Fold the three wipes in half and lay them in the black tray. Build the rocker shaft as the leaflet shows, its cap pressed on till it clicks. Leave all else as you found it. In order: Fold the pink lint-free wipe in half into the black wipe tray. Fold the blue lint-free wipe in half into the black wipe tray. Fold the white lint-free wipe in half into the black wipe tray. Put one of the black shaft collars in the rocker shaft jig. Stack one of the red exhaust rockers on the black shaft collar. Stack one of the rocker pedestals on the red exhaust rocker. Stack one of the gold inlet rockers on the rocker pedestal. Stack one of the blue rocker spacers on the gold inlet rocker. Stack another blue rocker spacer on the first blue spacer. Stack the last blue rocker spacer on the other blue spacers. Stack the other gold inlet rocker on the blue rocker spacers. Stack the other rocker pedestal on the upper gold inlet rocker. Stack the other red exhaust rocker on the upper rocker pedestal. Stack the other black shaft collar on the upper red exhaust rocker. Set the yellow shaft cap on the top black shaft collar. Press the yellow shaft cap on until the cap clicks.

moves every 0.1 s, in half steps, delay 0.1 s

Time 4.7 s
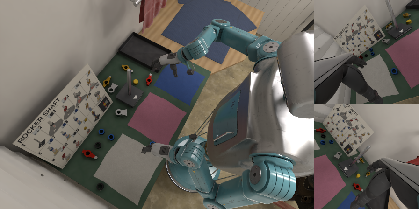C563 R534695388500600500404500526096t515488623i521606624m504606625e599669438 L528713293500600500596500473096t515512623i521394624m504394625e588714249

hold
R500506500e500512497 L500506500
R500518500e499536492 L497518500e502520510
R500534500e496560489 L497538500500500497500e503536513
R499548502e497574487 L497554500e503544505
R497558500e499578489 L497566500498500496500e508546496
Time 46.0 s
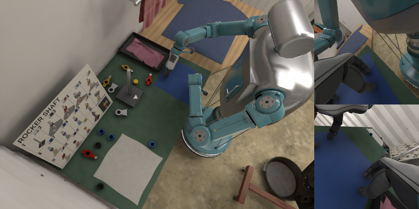C563 R549750427495600502453500412034t515522624i521571625m504571625e617714489 L586750404495600502452500412035t515478625i521429626m504428626e580713313

R500506500
L498504499
hold
hold
Rt500504500i500497500m500495500 Lt500493500i500505500m500506500
hold
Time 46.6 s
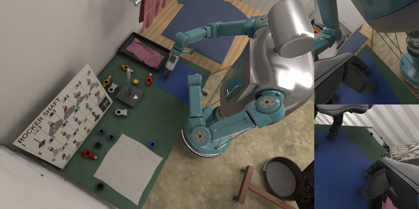C563 R549751426495600502453500412034t515522624i521571625m504571625e618714488 L586751404496600503452500412035t515478625i521429625m504428626e580713313

Rt500505500i500497500m500495500 Lt500493500i500506500m500506500
Ri500497500m500495500 Lt500494500i500507500m500506500
Rt500505500i500497500m500495500 Lt500495500i500502500m500506500
Rt500505500i500497501m500495500 Lt500495499i500502499m500506499
Rt500506500i500497501m500495500 Lt500495500m500506500
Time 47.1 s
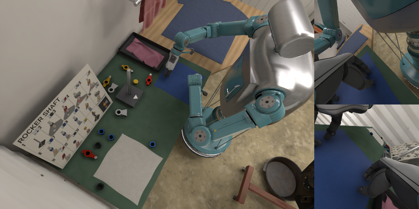C563 R549751427495600503453500412026t515524625i521566625m504563625e618714489 L586751405496600503452501412019t515468625i521431627m504438626e580713313

Rt500503499i500495500m500495500 Lt500495500i500502499m500506500
Ri500494500m500495500 Lt500496500m500505500
Rt500499500i500493500m500495500 Lt500495500i500502500m500506500
Ri500493499m500495500 Lt500495500i500502500m500506500
R500504503501500498500i500491499m500495500 Lt500495500m500506500
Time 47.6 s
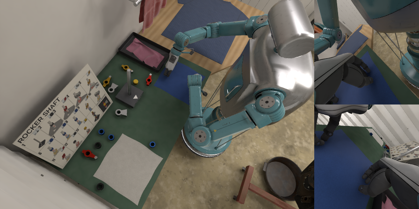C563 R549751426495600502453499412016t515527624i521562626m505555625e618714488 L586751404496600503453501412009t515461625i521429626m504447626e580713313

Ri500492499m500495500 Lt500494499m500505499
Ri500492499m500495500 Lm500503499
Ri500492499m500496500 Lt500495499
Ri500493499 Lt500497500i500503499
Rt501508499i499494498m500498499 Lt501489495i499510497m500506497
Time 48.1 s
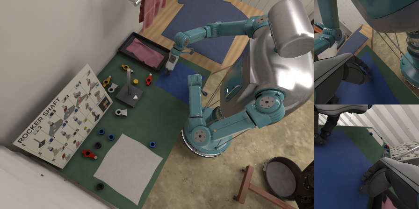C563 R549751426495600502453500412009t515527625i521553626m505548626e617714488 L586751404496600503452501412001t516456625i521429626m504451626e580713313

Rt502521494i498487494m500494496 Lt502477489i499518495m501510495
Rt503532488i498483491m501490494 Lt503471483i499521493m501512493
Rt503531487i499485492m501491495 Lt502479488m501508495
hold
Ri498483491m501495497 Lt502482489
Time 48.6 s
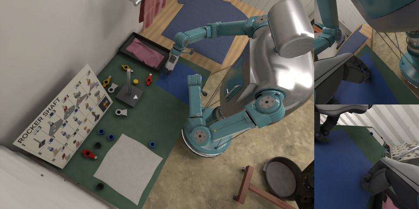C563 R549751427495600503453500412000t514537623i520544624m504542622e618714488 L586751404496600502453500412000t517445620i521437624m505460622e580713313

Rt504527488i498481490
Rm501494496
Rt505528487i498485491m500498496
Rt504527487m500498497
R500498500t504522489i499489493m500499498 L500498500t503484491i499515495m500502499
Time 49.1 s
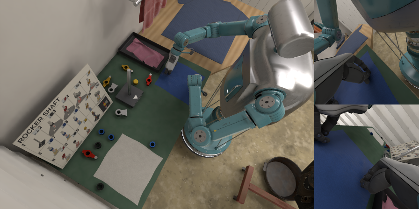C563 R549751427495600502453500412000t514539623i521545624m504543623e618714488 L586751404495600502452500412000t516444620i521437624m505460621e580713313

R499488502t502509495i500500498m500507501 L499488502t501499498i500507498m499491502
R497480503t500485501i502522503m499525504 L497480503t500519504i500492501m499475506
R497482503t500470503i502534503m499533504 L499480502t498539505i500484502m500465506
R499486502t500471503i501525501m500522501 L500486500i500483501m499468502
R500492500i500514499m501514499 L500492500t499525501i500490500m500483499
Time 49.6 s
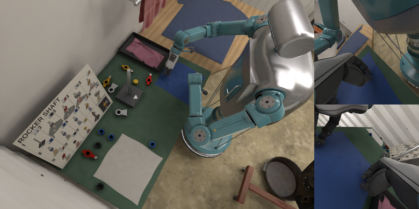C563 R549748427495600502453500412024t514529623i522567627m503567626e617713489 L586748405495600502452500412013t516462624i521430625m504438627e579712314

Lm500492499
Rt500499500
R500500500
Ri499500499
R500502500 L500502500
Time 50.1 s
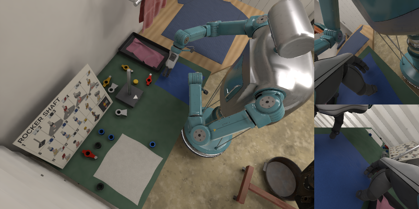C563 R549747427495600502453500412054t514512624i522581626m503581625e617712489 L586747405495600502452500412052t515486625i521420625m504419626e579711314

R500504500t501501500i499499499 L500504500
R500506500 L500506500
R500506500 L500506500
R500506500 L500506500
R500508500 L500508500
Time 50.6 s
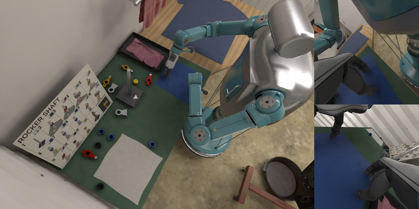C563 R548748427495600502453500412053t515513624i521580625m503581625e617713489 L586748405495600502452500412052t515486625i521420625m504419626e579712314

R500510500 L500510500
R500510500 L498512499
R500510500 L498512499
R501510498 L500510500
R501510498 L500508500
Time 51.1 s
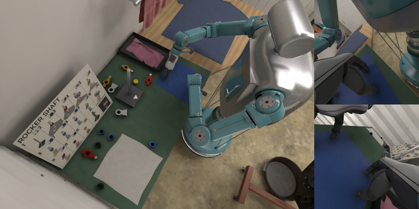C563 R549751427495600503453500412053t515513624i521580625m503581625e617714489 L586751404495600502453500412052t515486625i521420625m504419626e580713313

hold
hold
Rt500504500i500497501m501497500 Lt500496500i500503501m500504500
Rt500505500i500496500m501495500 Lt500494500i500505501m500505500
Ri500495500m500495500 Li500505500m500505500
Rt500504500m500495500 Lt500495500i500506500m500505500
